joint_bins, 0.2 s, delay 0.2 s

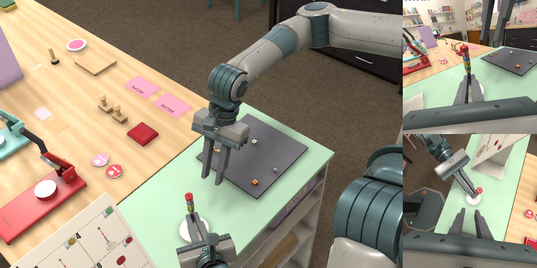R joints 76 7 -85 102 -103 77 -6, 496 157 967, -2 32 -95, 98 17 4, 29. L joints -21 40 -10 126 -145 24 -5, 498 240 867, 81 -47 -34, -51 -86 -1, 9. Torso joints 771. Base. Camera -4 624 1833, 52 -46 -72, -73 -68 -8

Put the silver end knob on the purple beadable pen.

130 139 118 140 128 133 85 58 128 128 128 128 128 128 128 0 128 128 128 128
